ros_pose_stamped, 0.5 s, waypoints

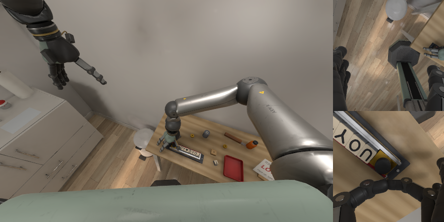R 404 -47 47, 0 0 -100, -37 93 -1, 0, tips 0 -9 127, 23 82 143, 0 4 129, -23 83 143. L 488 300 464, 0 0 -100, 0 -100 0, 126, tips 0 76 145, 23 -74 147, 0 -74 147, -23 -74 147. Base. Camera 129 -4 728, 61 -3 -79, -4 -100 0
right_pose: {position: {x: 0.4037, y: -0.0472, z: 0.0470}, orientation: {x: -0.190, y: 0.982, z: -0.003, w: 0.002}}
right_gripper: {position: 0.0000}
right_thumb: {thumb_x: 0.0000, thumb_y: -0.0090, thumb_z: 0.1272}
right_index: {index_x: 0.0230, index_y: 0.0823, index_z: 0.1429}
right_middle: {middle_x: 0.0000, middle_y: 0.0038, middle_z: 0.1290}
right_ring: {ring_x: -0.0230, ring_y: 0.0828, ring_z: 0.1428}
left_pose: {position: {x: 0.4880, y: 0.2996, z: 0.4643}, orientation: {x: -1.000, y: 0.000, z: 0.001, w: 0.000}}
left_gripper: {position: 0.1261}
left_thumb: {thumb_x: 0.0000, thumb_y: 0.0757, thumb_z: 0.1449}
left_index: {index_x: 0.0230, index_y: -0.0741, index_z: 0.1465}
left_middle: {middle_x: 0.0000, middle_y: -0.0741, middle_z: 0.1465}
left_ring: {ring_x: -0.0230, ring_y: -0.0741, ring_z: 0.1465}
base: {forward: 0.0000, left: 0.0000, turn_left: 0.000}

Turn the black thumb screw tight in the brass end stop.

right_pose: {position: {x: 0.3965, y: -0.0304, z: 0.0465}, orientation: {x: -0.190, y: 0.982, z: -0.004, w: 0.002}}
right_thumb: {thumb_x: 0.0000, thumb_y: -0.0055, thumb_z: 0.1256}
right_index: {index_x: 0.0230, index_y: 0.0725, index_z: 0.1470}
right_middle: {middle_x: 0.0000, middle_y: -0.0030, middle_z: 0.1255}
right_ring: {ring_x: -0.0230, ring_y: 0.0725, ring_z: 0.1471}
left_pose: {position: {x: 0.4886, y: 0.3005, z: 0.4638}, orientation: {x: -1.000, y: 0.000, z: 0.000, w: 0.000}}
